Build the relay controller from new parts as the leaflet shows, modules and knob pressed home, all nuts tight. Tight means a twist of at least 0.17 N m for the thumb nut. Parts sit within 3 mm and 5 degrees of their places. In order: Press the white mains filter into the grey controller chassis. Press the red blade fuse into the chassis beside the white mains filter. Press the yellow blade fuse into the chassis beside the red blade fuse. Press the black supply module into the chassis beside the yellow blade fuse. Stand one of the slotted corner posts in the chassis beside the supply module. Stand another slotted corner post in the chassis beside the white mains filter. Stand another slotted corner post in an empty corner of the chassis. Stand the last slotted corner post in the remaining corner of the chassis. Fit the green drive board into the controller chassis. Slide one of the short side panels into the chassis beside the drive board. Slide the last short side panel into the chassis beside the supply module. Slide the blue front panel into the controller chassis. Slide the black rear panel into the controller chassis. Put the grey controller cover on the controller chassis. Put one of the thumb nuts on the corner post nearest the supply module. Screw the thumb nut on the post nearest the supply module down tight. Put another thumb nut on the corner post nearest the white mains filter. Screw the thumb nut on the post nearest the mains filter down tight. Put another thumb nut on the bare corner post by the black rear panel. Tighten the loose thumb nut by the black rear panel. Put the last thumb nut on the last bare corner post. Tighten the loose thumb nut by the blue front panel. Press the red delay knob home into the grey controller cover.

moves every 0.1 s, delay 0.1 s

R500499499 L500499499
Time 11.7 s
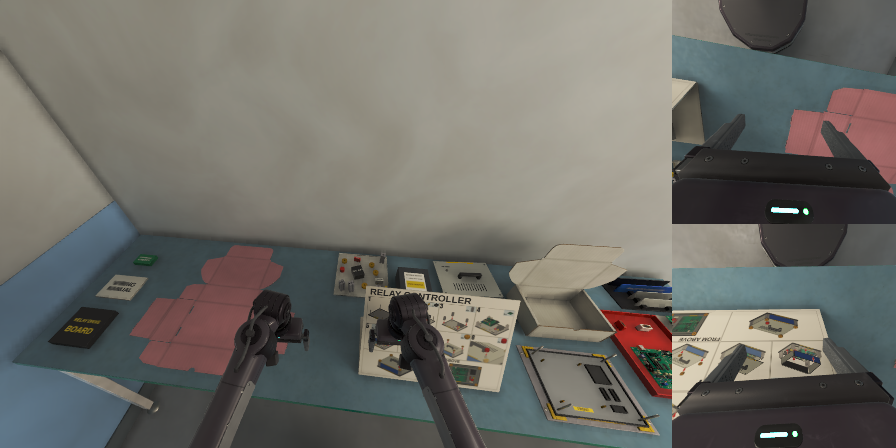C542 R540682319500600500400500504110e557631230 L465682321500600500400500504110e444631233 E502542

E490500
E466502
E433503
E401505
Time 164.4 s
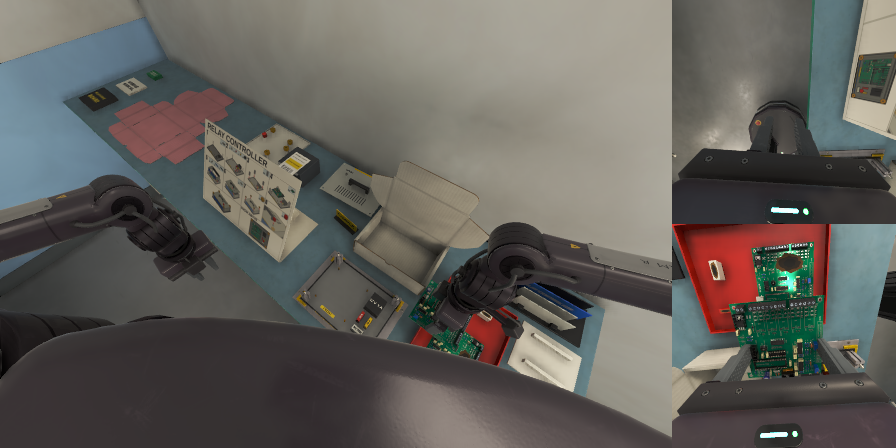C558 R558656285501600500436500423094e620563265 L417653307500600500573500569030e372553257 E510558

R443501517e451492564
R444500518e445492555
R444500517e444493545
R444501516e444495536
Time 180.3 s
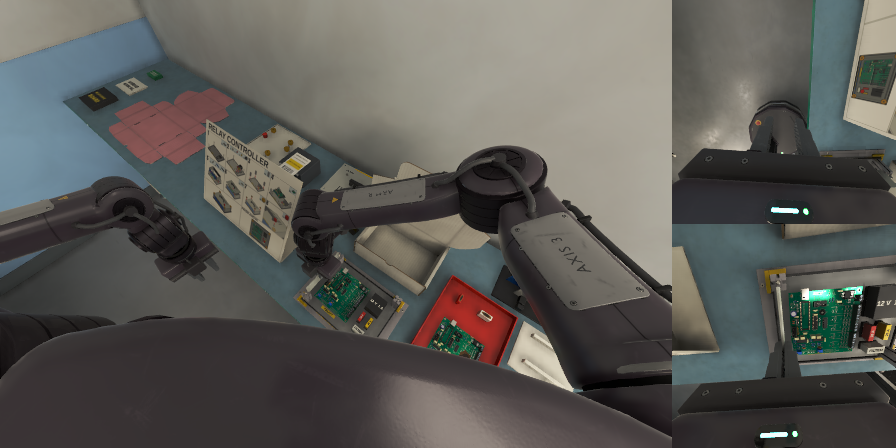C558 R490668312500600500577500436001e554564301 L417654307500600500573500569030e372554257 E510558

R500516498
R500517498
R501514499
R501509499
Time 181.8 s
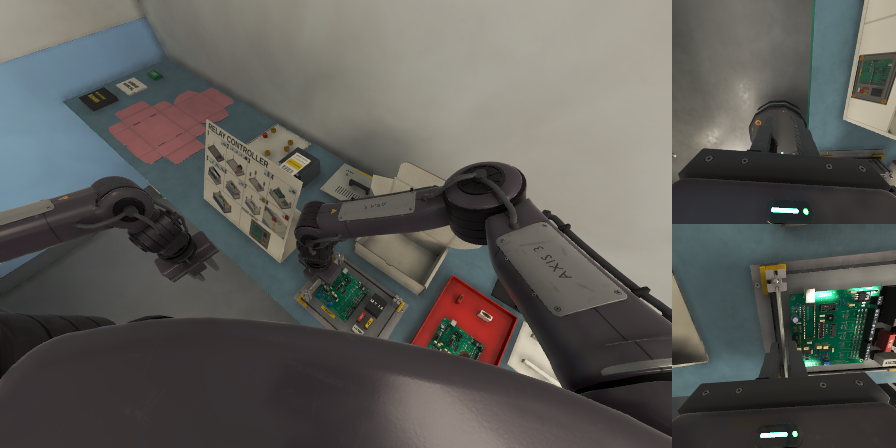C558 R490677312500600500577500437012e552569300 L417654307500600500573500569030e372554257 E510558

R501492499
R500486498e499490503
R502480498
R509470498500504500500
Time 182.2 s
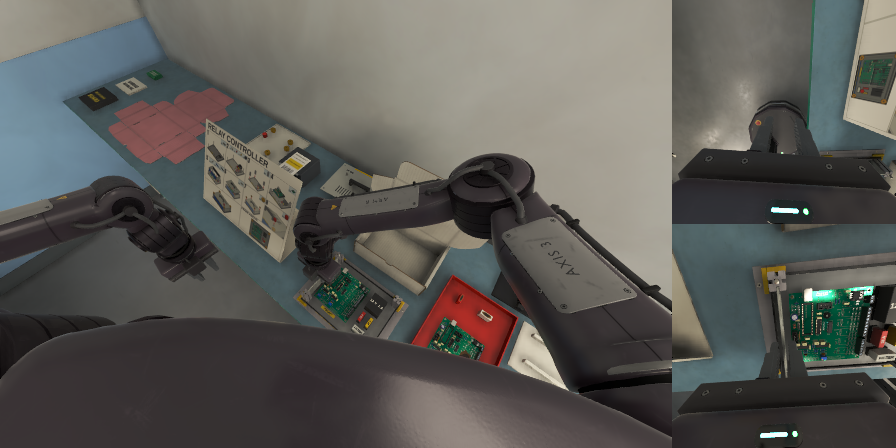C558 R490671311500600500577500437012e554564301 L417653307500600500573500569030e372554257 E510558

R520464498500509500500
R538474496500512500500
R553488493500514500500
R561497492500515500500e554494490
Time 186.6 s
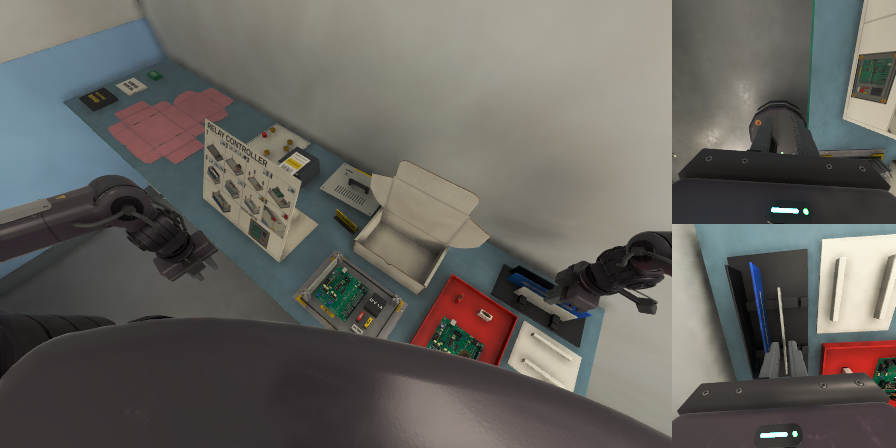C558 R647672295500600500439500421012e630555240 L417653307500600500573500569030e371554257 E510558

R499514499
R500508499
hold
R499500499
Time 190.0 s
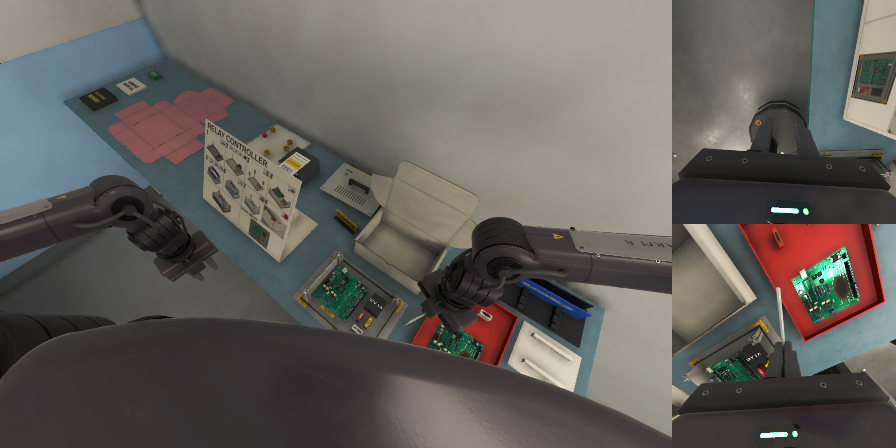C558 R548652281497600498549500413001e614554275 L417653307500600500573500569030e372554257 E510558

R452507491499481501500e455512543
R465513493500481502500e465512527
R482515495500484502500
R495513498500488501500
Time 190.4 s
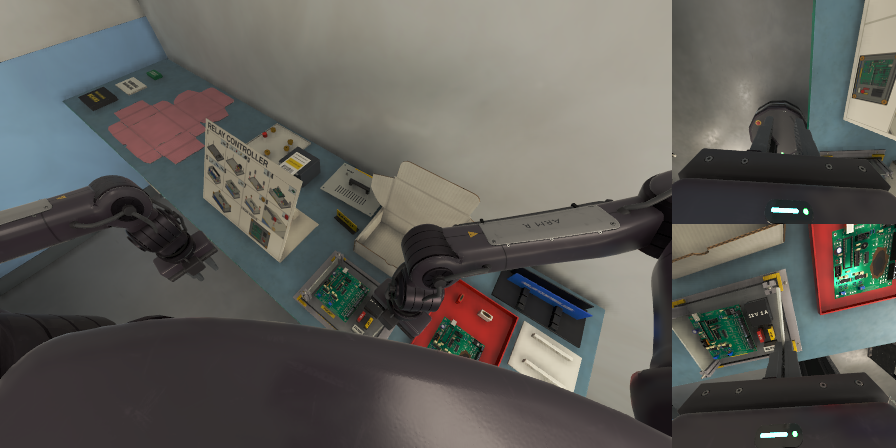C558 R530656278497600497572500430001e599559289 L417653307500600500573500569030e372554257 E510558

R501507499500494500500
hold
hold
hold
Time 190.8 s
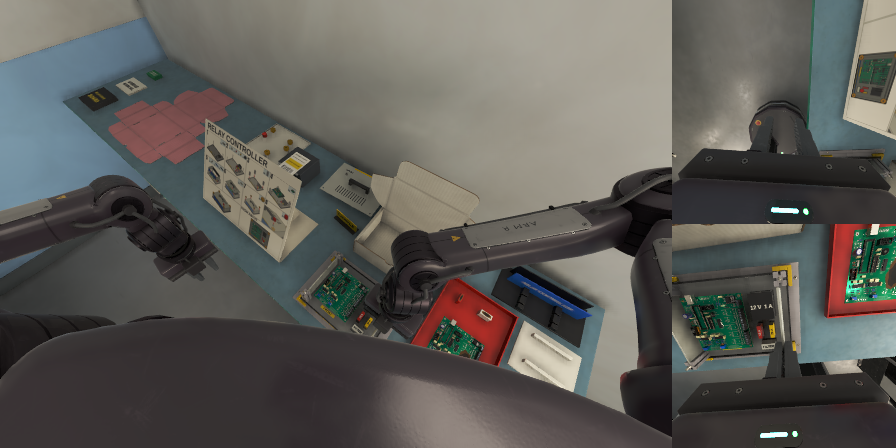C558 R529659278497600496577500436001e598560289 L417653307500600500573500569030e372554257 E510558

hold
R502500499
R503500498
hold
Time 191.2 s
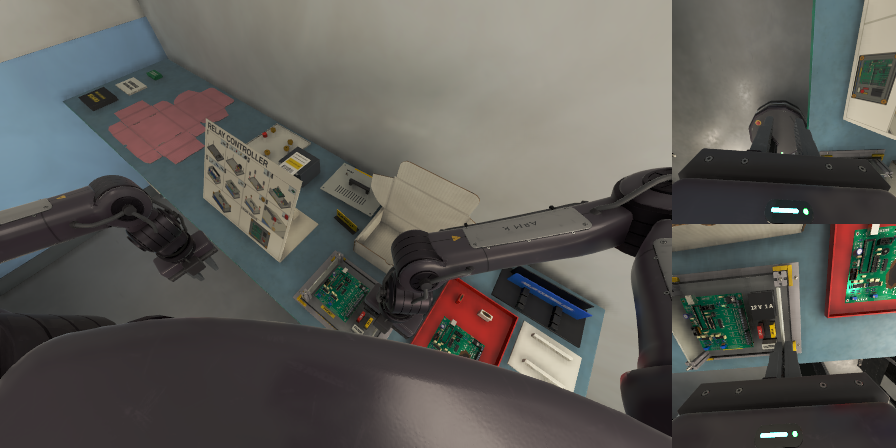C558 R529659278497600496577500436001e598560289 L417653307500600500573500569030e372554257 E510558

hold
hold
R502503500
R504507502500499500500
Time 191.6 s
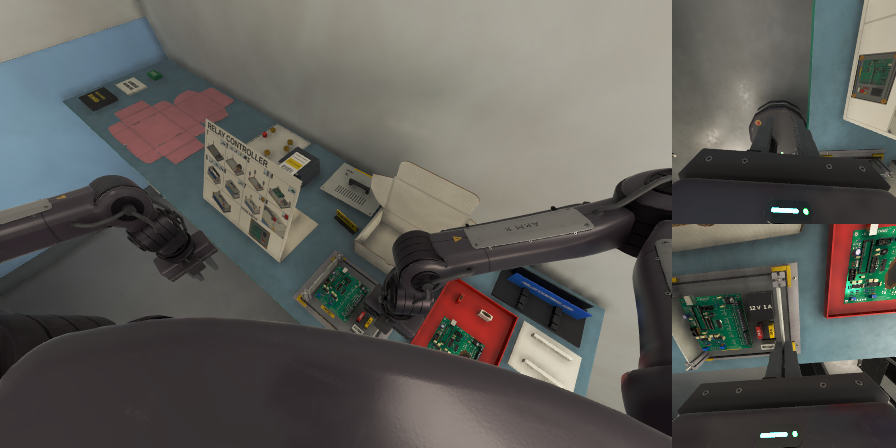C558 R529659278497600496577500436001e599560289 L417653307500600500573500569030e372554257 E510558

R504509502
R502509500
R501507499
R501505500
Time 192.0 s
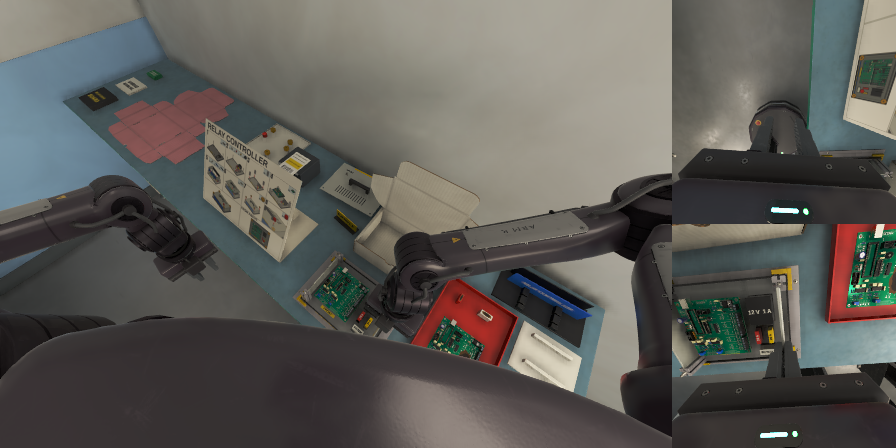C558 R530663279497600496577500437001e599562288 L417653307500600500573500569030e372554257 E510558

R501505500
R501507499501500500500
R500508498502500499500
R500507498504500498500
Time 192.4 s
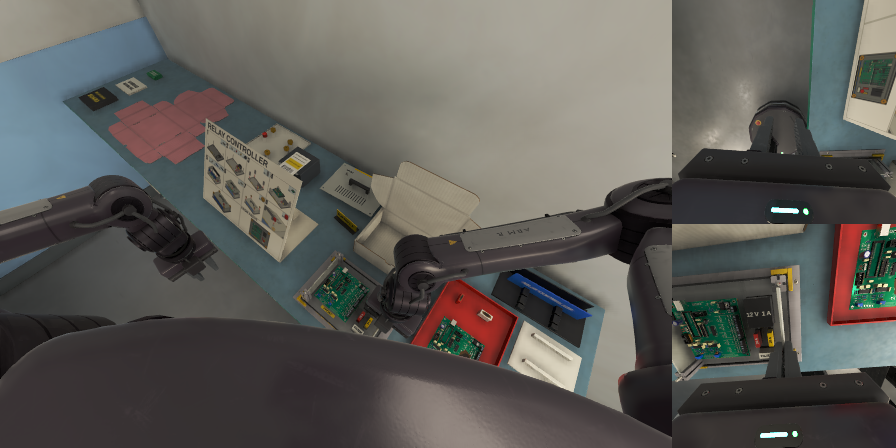C558 R531666279497600497578500437001e598564289 L417653307500600500573500569030e372554257 E510558

R500504498503500498500
hold
hold
hold
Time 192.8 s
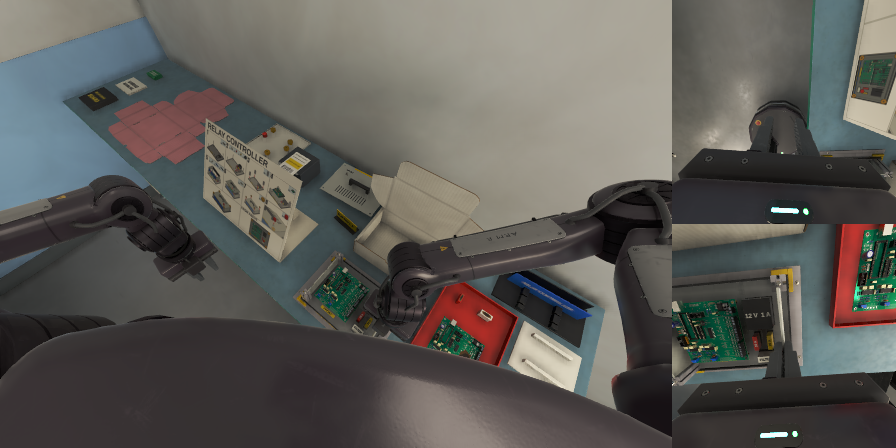C558 R530668279500600500578500437001e596566289 L417653307500600500573500569030e372554257 E510558

R501505499
R501511499
R500516498
R500518499
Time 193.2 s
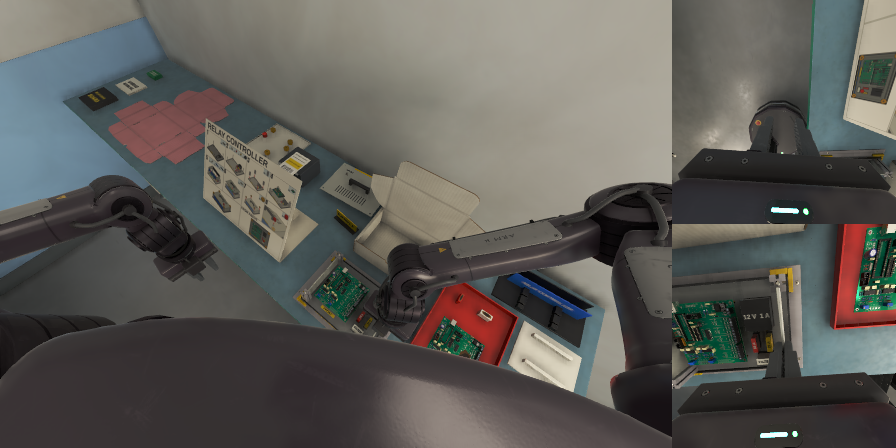C558 R530671279500600500578500437001e596568289 L417653307500600500573500569030e372554257 E510558

R501514499
R501509499
R501504499
hold
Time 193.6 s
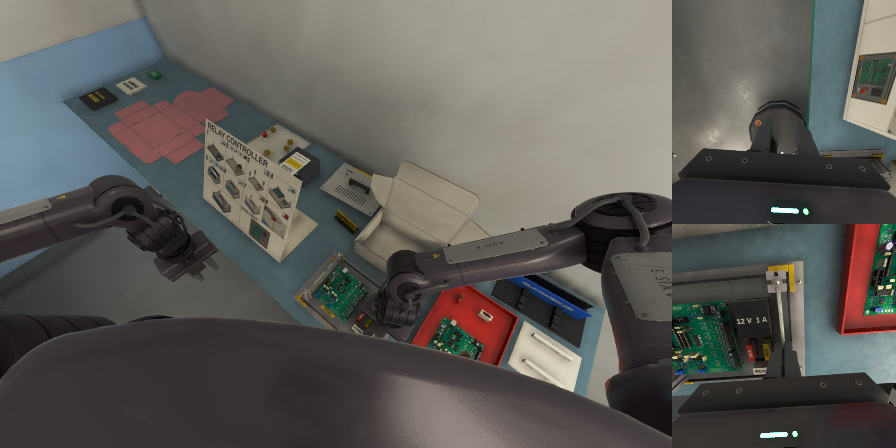C558 R530677279500600500578500437001e595571289 L417653307500600500573500569030e372554257 E510558

hold
R501501499
R501500499500500500511
hold
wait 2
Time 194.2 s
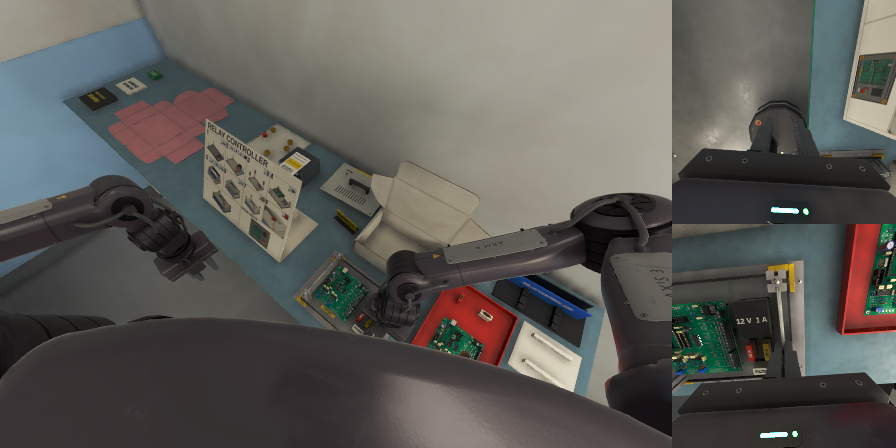C558 R530677279500600500578500437007e595571289 L417653307500600500573500569030e372554257 E510558

hold
hold
hold
R500496499
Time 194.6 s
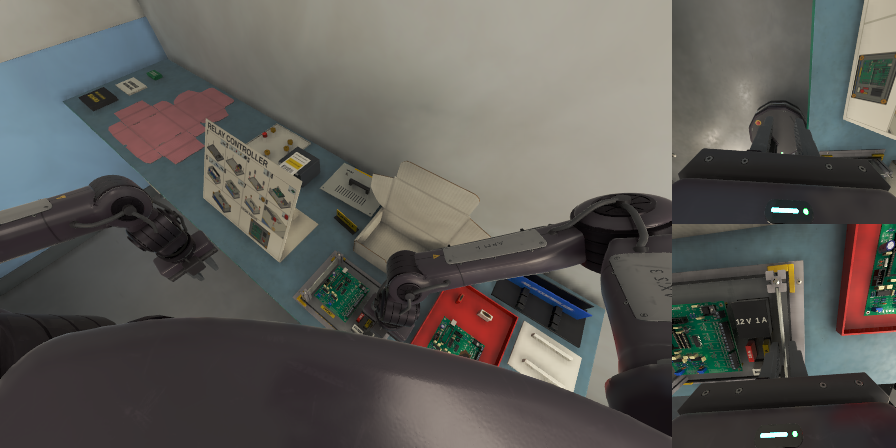C558 R530677279500600500578500437012e595571289 L417653307500600500573500569030e372554257 E510558

R500493499
R501487499e500490503
R503480499500501500500
R509470500500505500500
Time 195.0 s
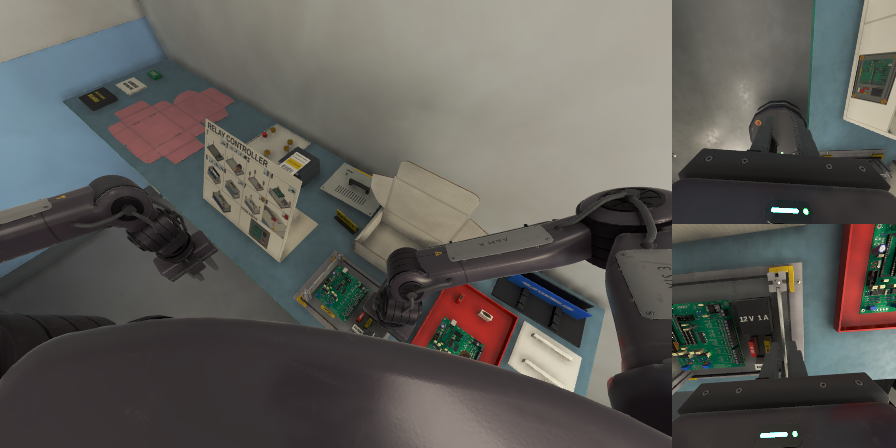C558 R531671279500600500577500437012e596567289 L417653307500600500573500569030e372554257 E510558

R518465502500510500500
R536475504500514500500
R552489505500517500500
R559497506500518500500e548484450
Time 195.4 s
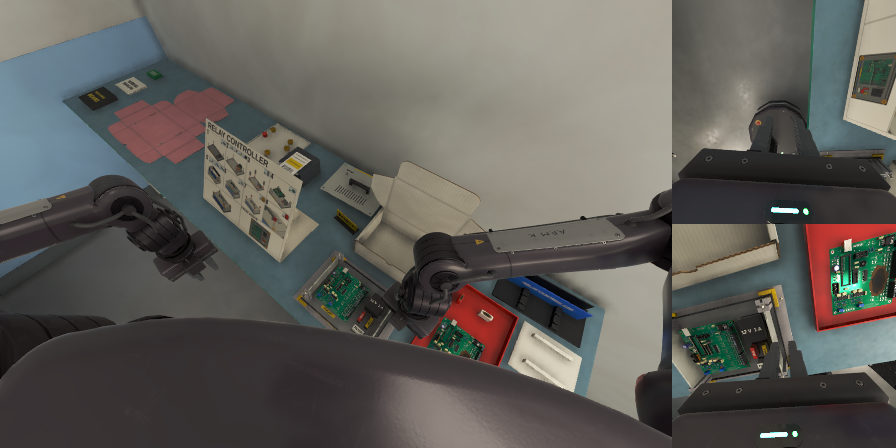C558 R545660281500600500563500422012e612558278 L417653307501600500573500569030e372554257 E510558

R560500507500518500500e540485447
R559500508500517500500
R559500508500517500500
R559501507500518499500e520502445
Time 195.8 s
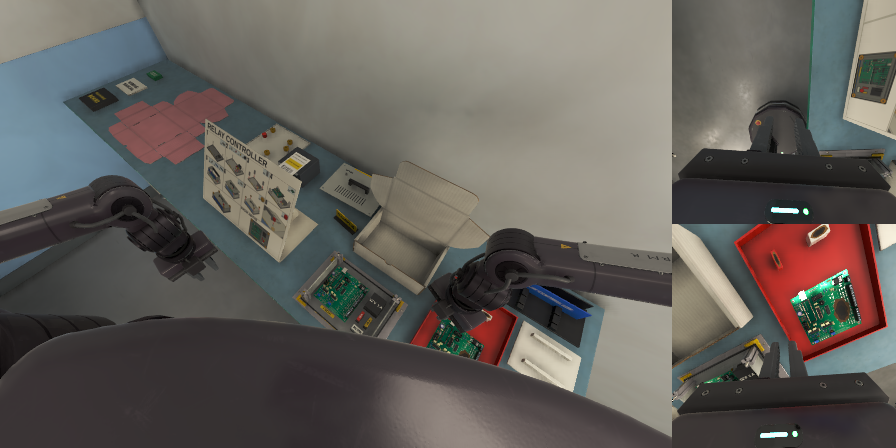C558 R571660285499600500540500408012e627553253 L417653307500600500573500569030e371554257 E510558

R560501507500518499500e513502452
R561501507500518500500e508497461
R559500508500518500500
R558500508500517499500
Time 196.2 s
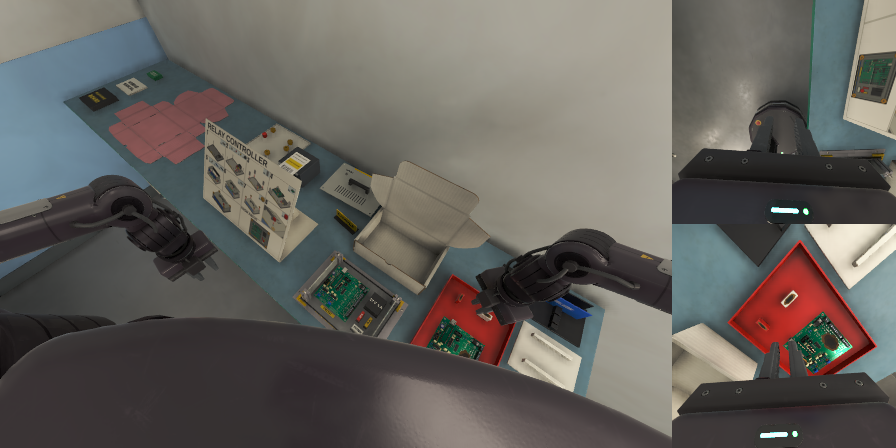C558 R597660288499600500513500401012e631553234 L417653307500600500573500569030e371554257 E510558

R559500508500517499500
R559500508500518500500
R558500507500518500500
R558500507500518499500
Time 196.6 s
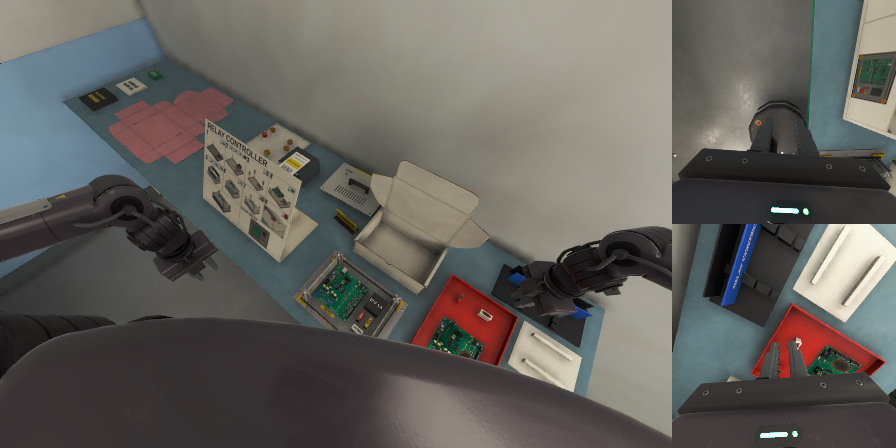C558 R624661292499600500486500401012e632553229 L417653307500600500573500569030e371554257 E510558

R559500507500517499500
R558500508501517499500
R554501507500518499500e499500521
R543507505500518499500e498501524
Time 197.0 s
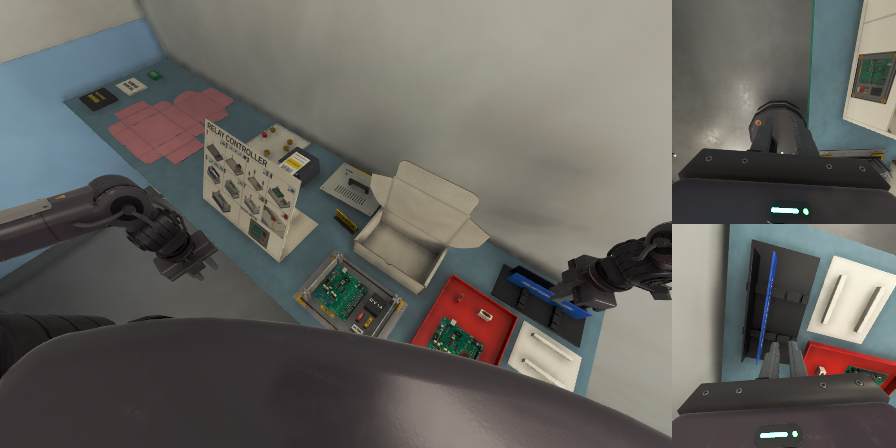C558 R649662295499600500459500409012e631553235 L417653307500600500573500569030e371554257 E510558

R531513504501517499500
R516514501500514499500
R505511499500510500500
R500506499500506500500
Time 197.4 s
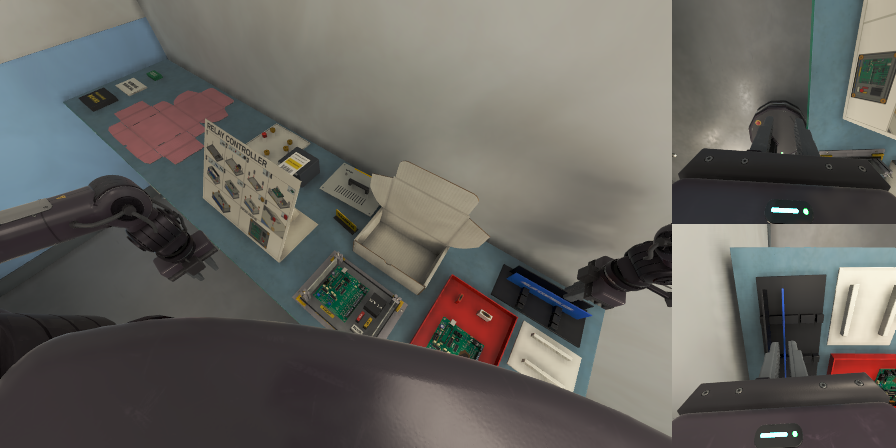C558 R658667296499600500441500419012e630555241 L417653307500600500573500569030e371554257 E510558

hold
hold
hold
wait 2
R498498500
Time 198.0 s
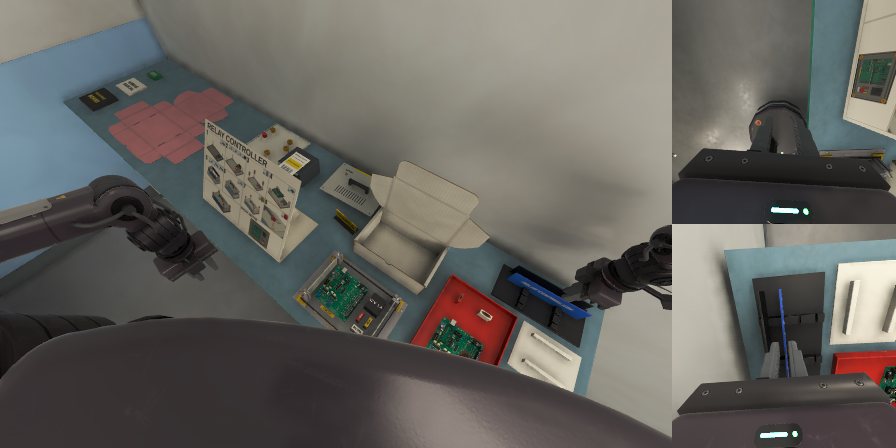C558 R658668296500600500439500421012e630556241 L417653307500600500573500569030e371554257 E510558

R497498500
R498499499
hold
hold
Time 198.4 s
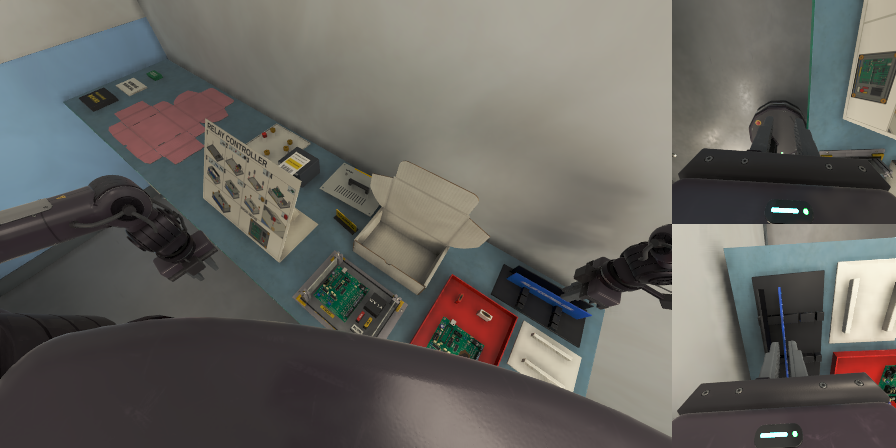C558 R657668297500600500439500421012e630556241 L417653307500600500573500569030e371554257 E510558

R500503499
R500508499
R499515499
R499519499
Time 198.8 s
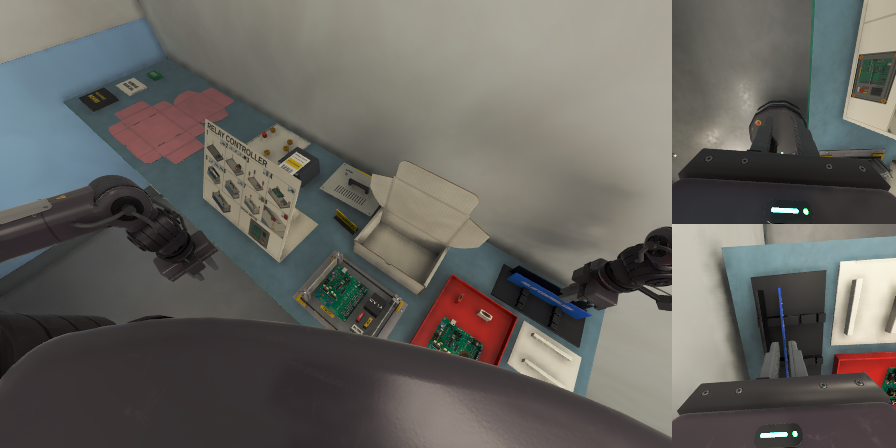C558 R657672297500600500439500421012e630557243 L417653307500600500573500569030e371554257 E510558

R499516499
R499511499
hold
R499500499
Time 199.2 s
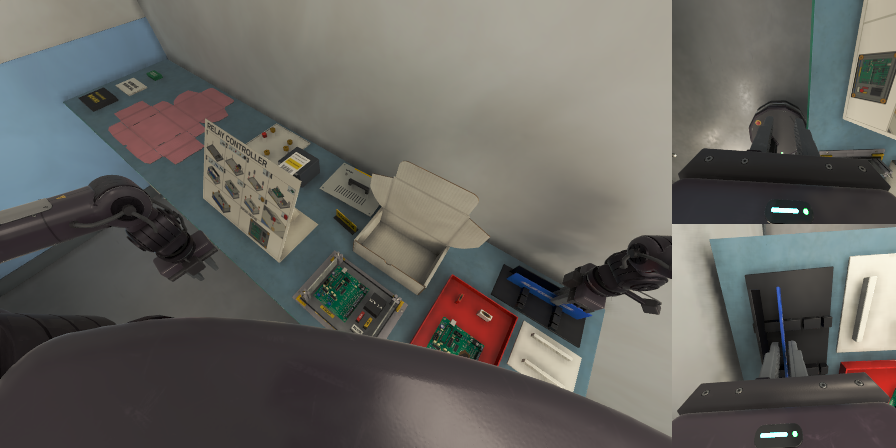C558 R657677296500600500439500420012e629560245 L417653307500600500573500569030e371554257 E510558

hold
R500499499501500500488
hold
R499499499
hold
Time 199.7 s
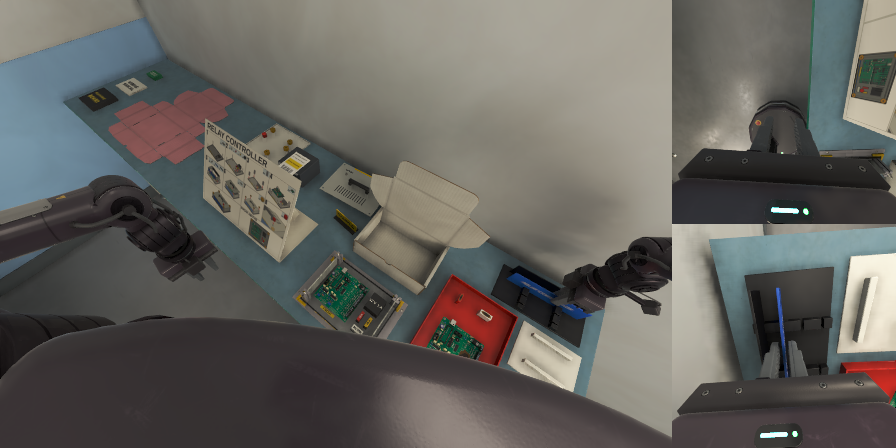C558 R658677296500600501439500420012e629560245 L417653307500600500573500569030e371554257 E510558

hold
hold
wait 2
R500496499
R500491499
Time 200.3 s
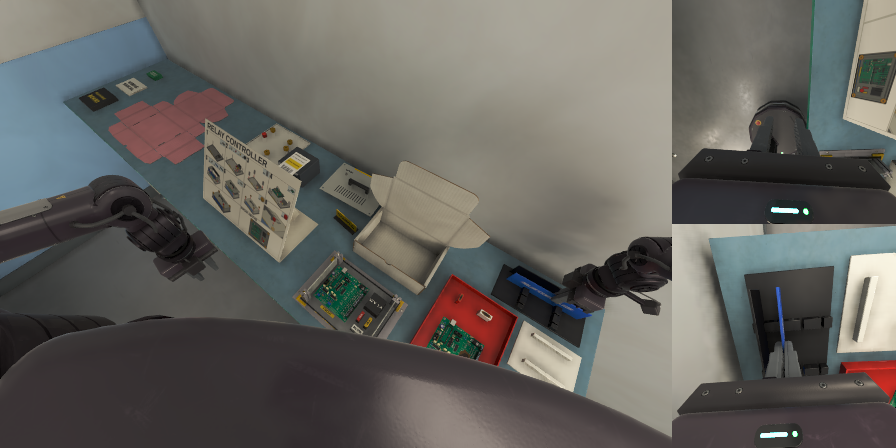C558 R657677296500600501439500421001e629560245 L417653307500600500573500569030e371554257 E510558

R499484499
R498476499
R494465499
R488457498
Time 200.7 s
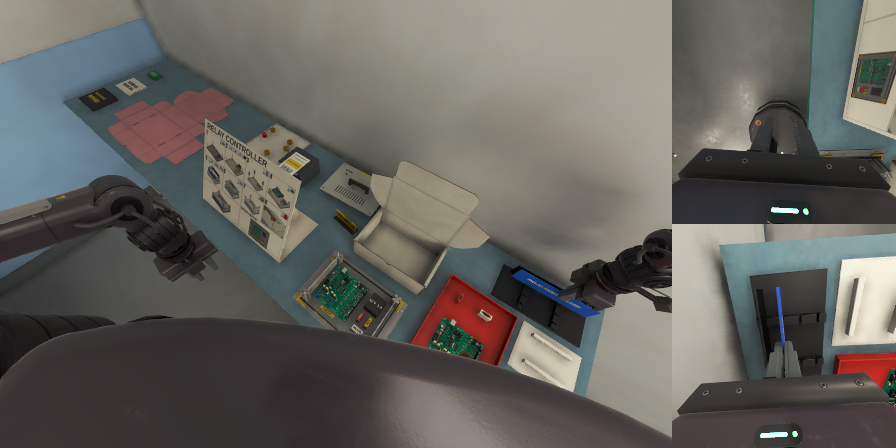C558 R656666296500600501439500420001e630555239 L417653307500600500573500569030e371554257 E510558

R471461496
R455471494500501500500
R445484494
R440494494
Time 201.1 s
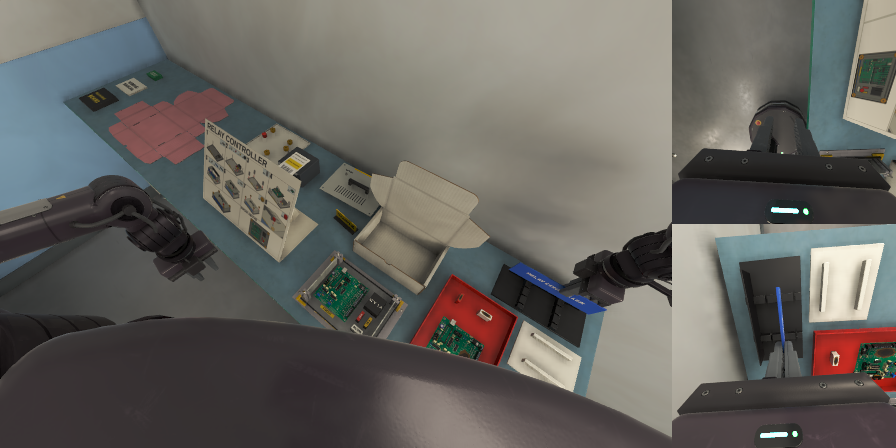C558 R639653295500600501439501421001e632552228 L417653307500600500573500569030e371554257 E510558

R438499493
R438500493
R438500493500500501500e501498510
R438499493e501498515
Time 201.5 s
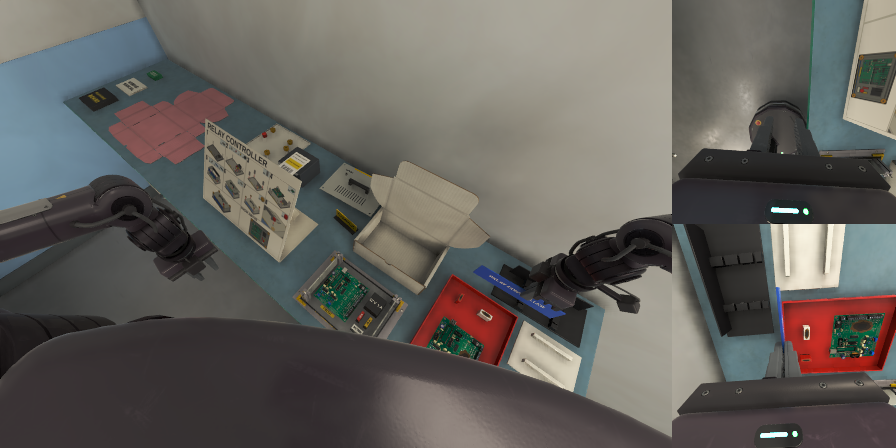C558 R612654292500600501439501421001e632553228 L417653307500600500573500569030e371554257 E510558

R439498493500501501500e499500522
R439499492500501501500e498502527
R440499493e497501534
R439499493500500501500e493503542
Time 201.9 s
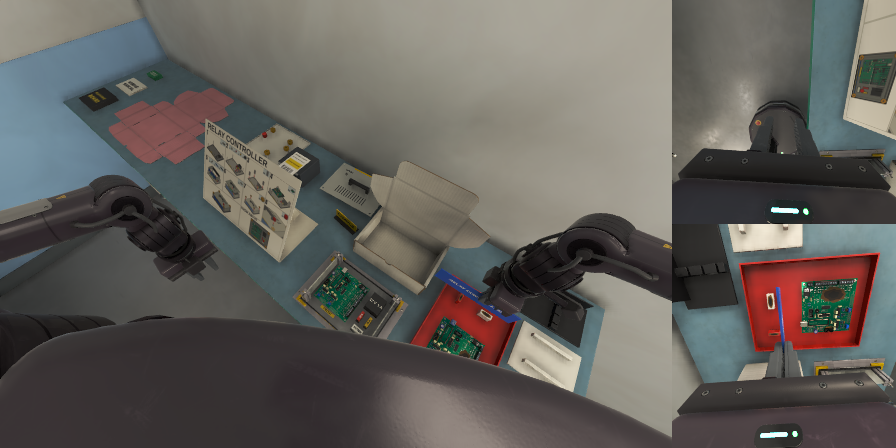C558 R585653289500600501438501422001e631553240 L417653307500600500573500569030e371554257 E510558

R439499493e489505548
R439499493e483505554
R439499492500501501500e474506558
R440499493e468508558
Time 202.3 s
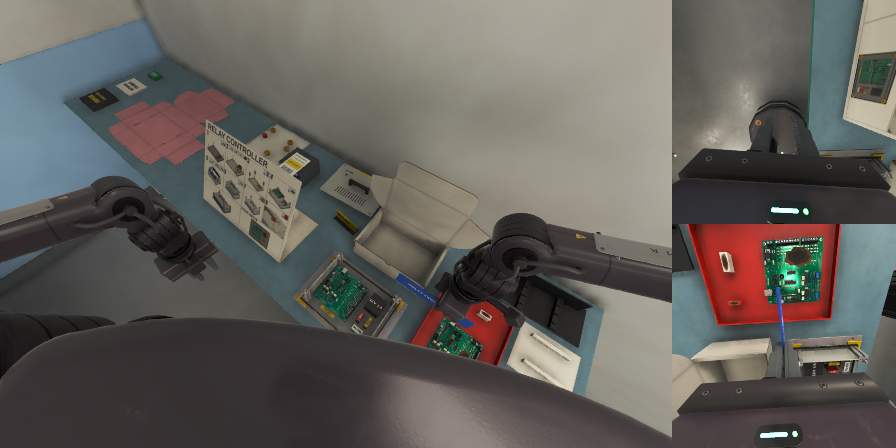C558 R558654287499600501438500422001e622556263 L417653307500600500573500569030e372554257 E510558

R440499493
R439498493e451510555
R439498492501500501500e442500552
R439499492e435493547
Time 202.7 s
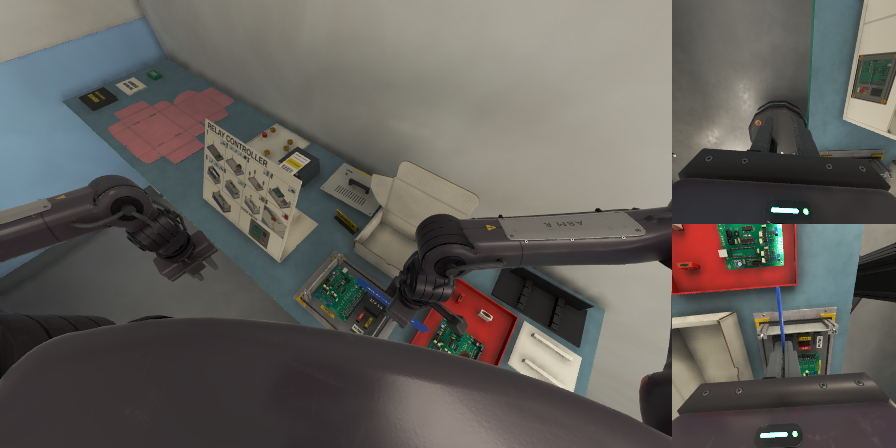C558 R531653284499600502437501422001e600558288 L417653307500600500573500569030e372554257 E510558

R441499492500501501500e432494536
R444500493e439501525
R455507494
R468514495
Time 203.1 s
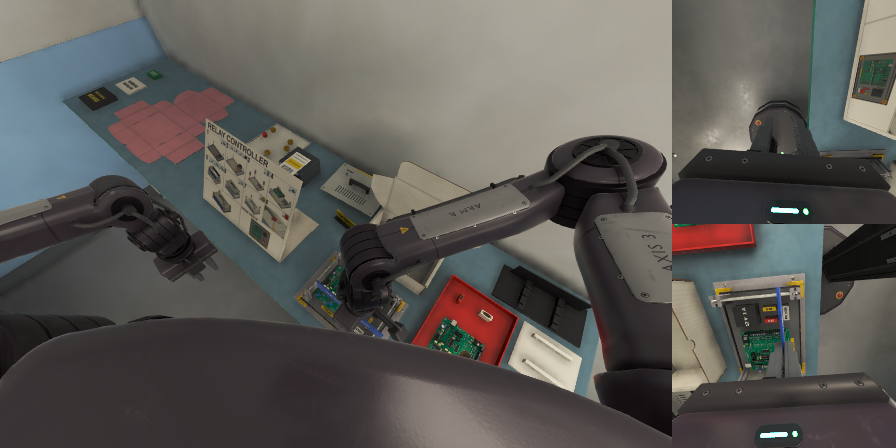C558 R507654281498600502437500423001e574559300 L417653307500600500573500569030e373554257 E510558

R484515497501500501500
R496512498
R501506499
hold
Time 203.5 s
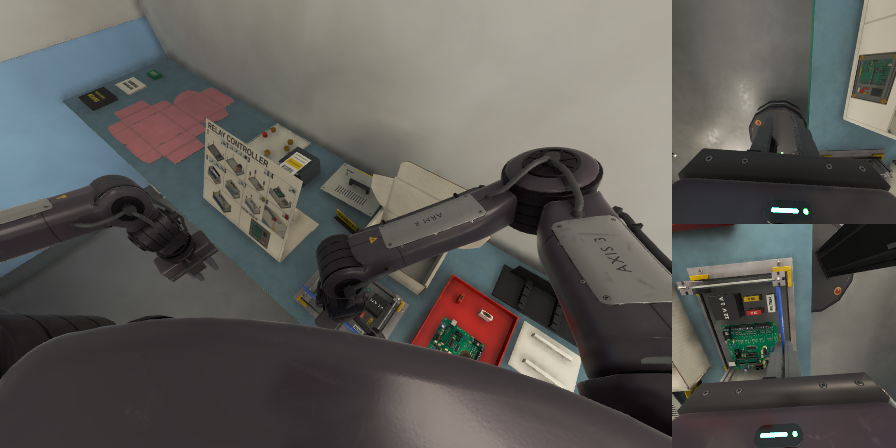C558 R502659281498600503437501423001e569563300 L417653307500600500573500569030e372554257 E510558

hold
hold
hold
R501500498
R502500498
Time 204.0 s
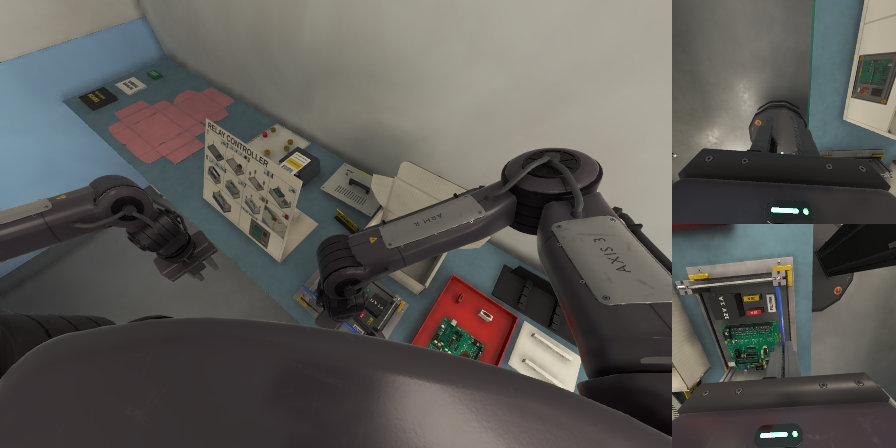C558 R502659281498600503437501423001e569563300 L417653307500600500573500569030e372554257 E510558

hold
hold
hold
R502502497
R504506496
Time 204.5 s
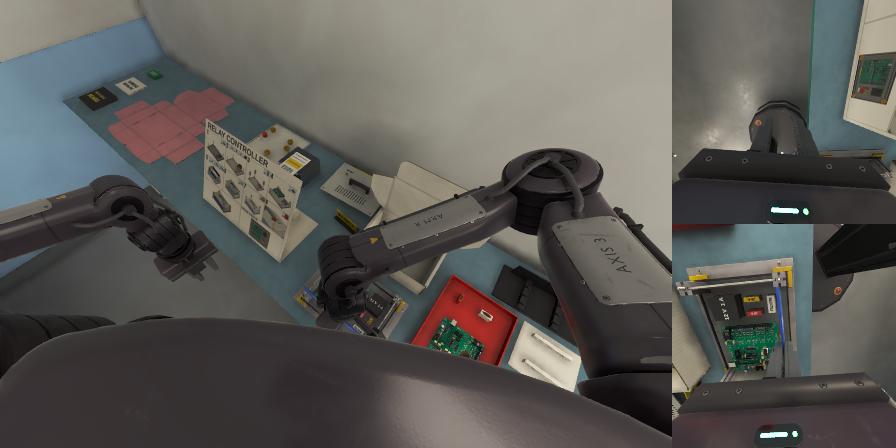C558 R503659281497600503437501423001e569563300 L417653307500600500573500569030e372554257 E510558

R503508497
R502508499
R501507499
R501505498
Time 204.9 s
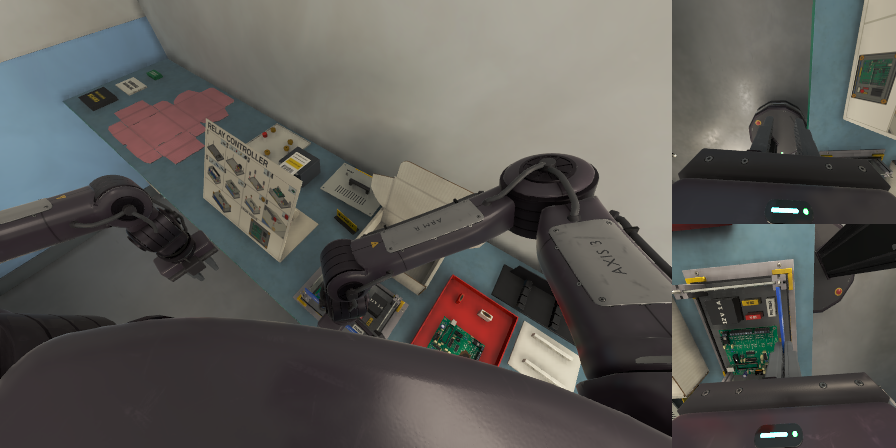C558 R504663280498600503437501423001e570566300 L417653307500600500573500569030e372554257 E510558

R501505498
R501506498499500500500
R501506499498500499500
R500506500498500498500
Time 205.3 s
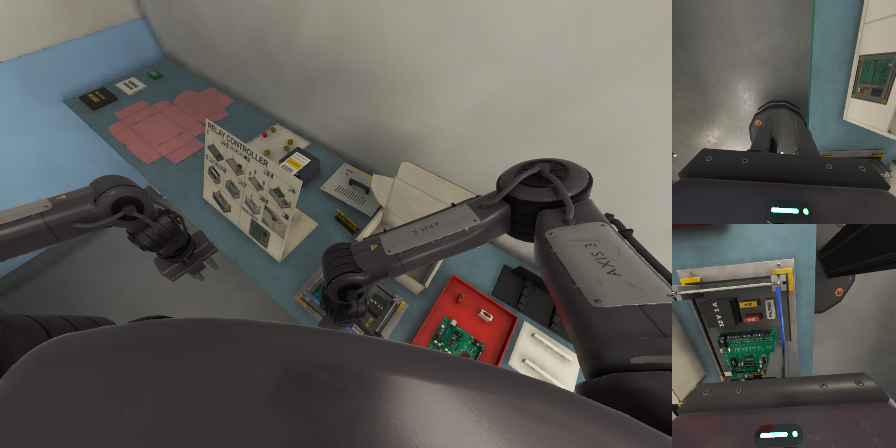C558 R504666280498600502437500423001e569567299 L417653307500600500573500569030e372554257 E510558

R500504500499500498500
hold
hold
hold
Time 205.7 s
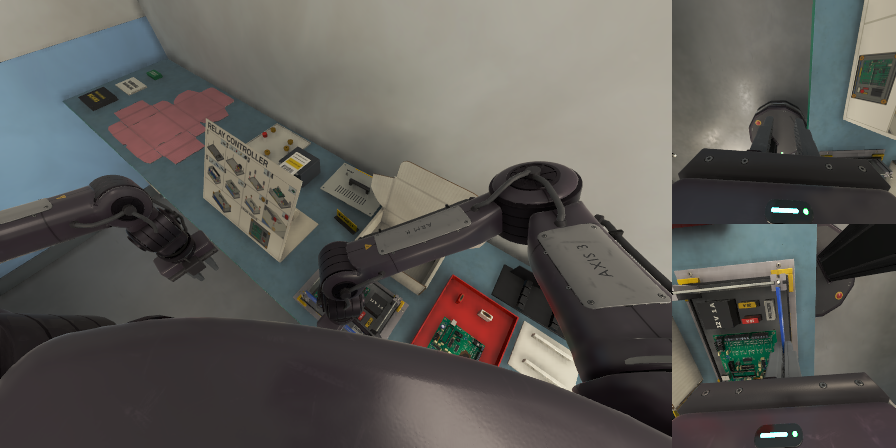C558 R504667280500600500437500423001e568568299 L417653307500600500573500569030e372554257 E510558

R501505499
R501511499
R500515499
R500517499e495506499
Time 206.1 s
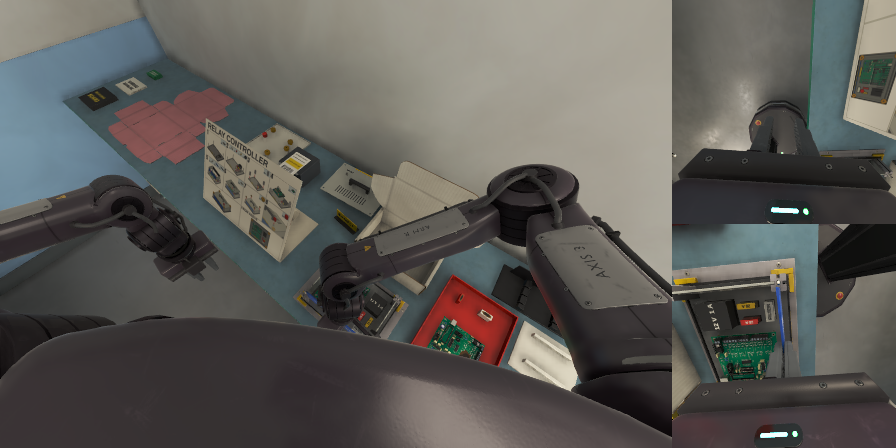C558 R504671280500600500437500423001e567571299 L417653307500600500573500569030e372554257 E510558

R501515499
R501510499
hold
hold
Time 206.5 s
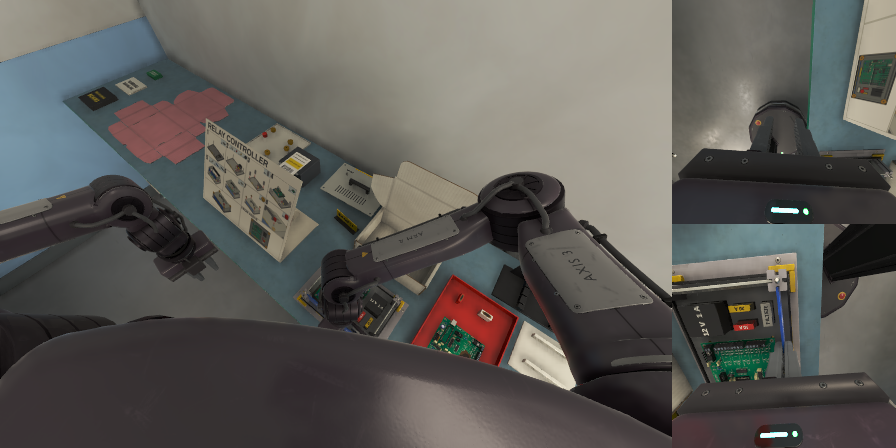C558 R504677280500600500437500423001e567572298 L417653307500600500573500569030e372554257 E510558

R501500499
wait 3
R500499499500500500511
hold
hold
R501500499
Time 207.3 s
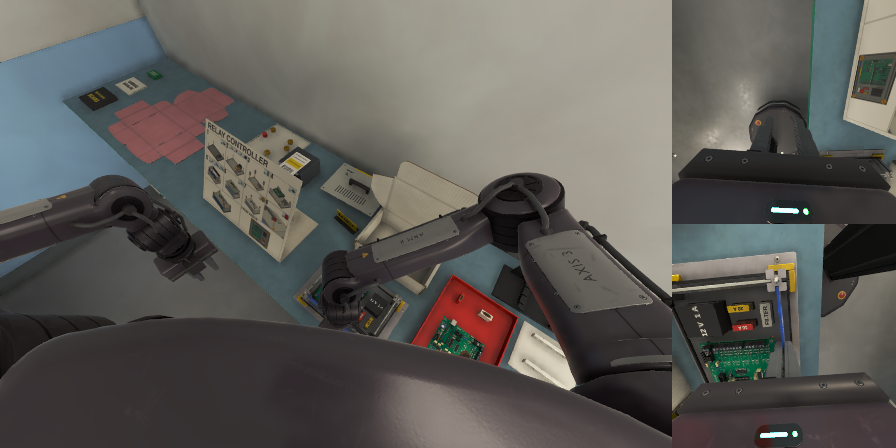C558 R503676280500600500437500423009e566572298 L417653307500600500573500569030e372554257 E510558

R501499499
R501497499
R501493499
R501487499
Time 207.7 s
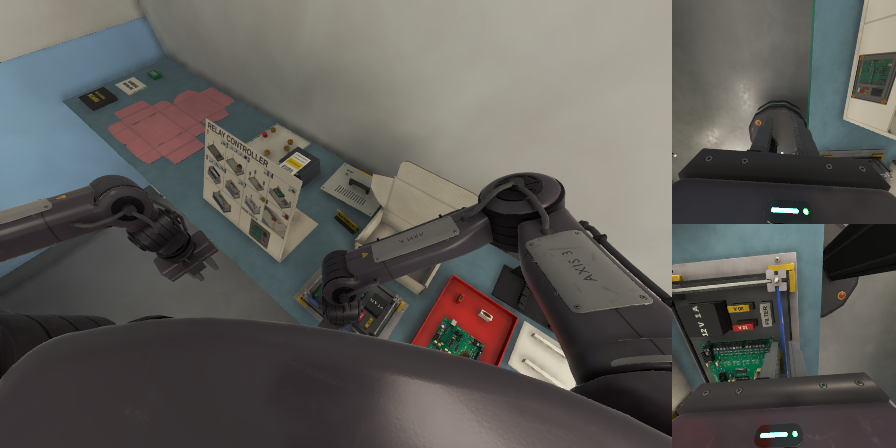C558 R504676280500600500437500423012e567572299 L417653307500600500573500569030e372554257 E510558

R502480499
R509470500
R520464501500500499500
R538474504e536476496
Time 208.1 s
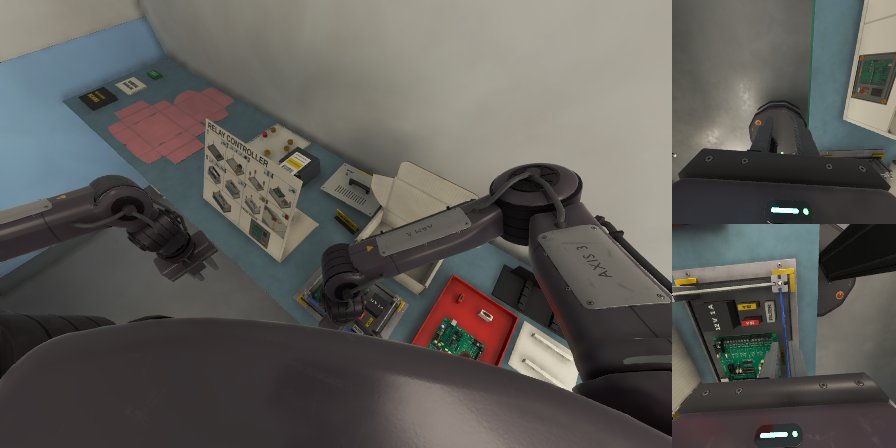C558 R506665280500600500437500423012e573565299 L417653307500600500573500569030e372554257 E510558

R554489506e551480487
R561498507501499500500e558483479
R562500507e558483472
R561500507
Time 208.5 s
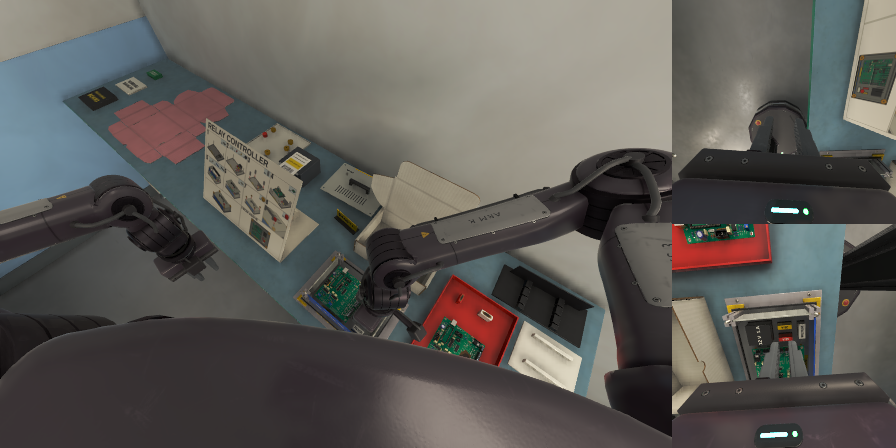C558 R529660283500600501437501422012e597556290 L417653307500600500573500569030e372554257 E510558

R560500507500500499500
R560500507e550493452
R561500508501500499500e545499444
R562501507e540504439
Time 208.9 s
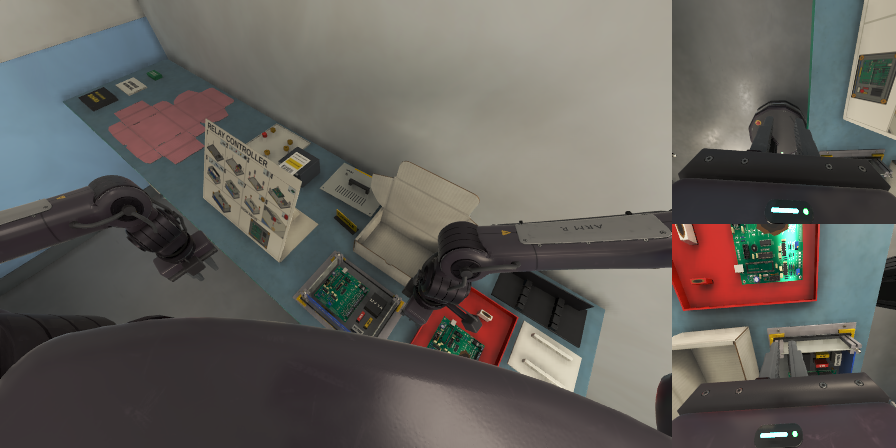C558 R556660287501600501437501422012e620553269 L417653307500600500573500569030e372554257 E510558

R562501507
R562500507501499499500
R561500508e514499454
R561500507e510501459
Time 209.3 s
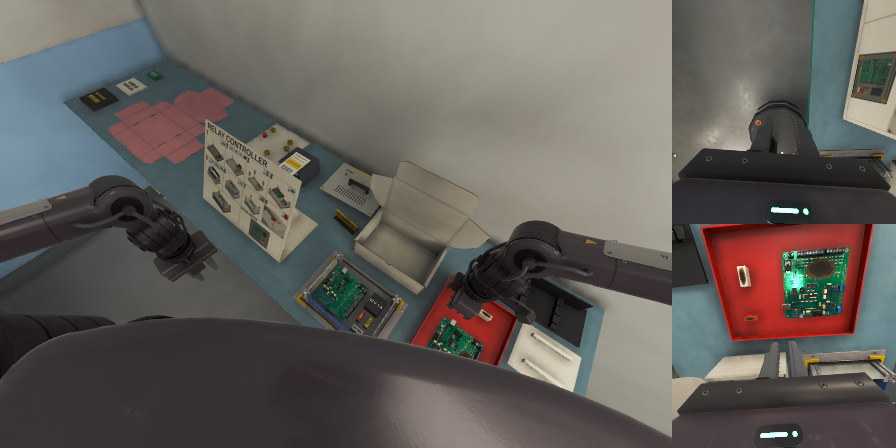C558 R582661291502600503438503422012e630553245 L417653307500600500573500569030e371554257 E510558

R561500507
R560500507
R560500508501499499500
R560500508
